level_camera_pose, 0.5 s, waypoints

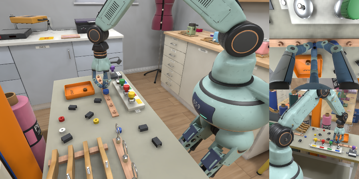R -158 378 708, 0 100 0, -15 0 -99, 10, tips 0 -12 146, 13 7 146, -10 6 147. Base. Camera 412, 0 50 87, 100 -1 0
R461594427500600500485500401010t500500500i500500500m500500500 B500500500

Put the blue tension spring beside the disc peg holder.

R461595427500600500483500401019t500494500i505502500m495503500
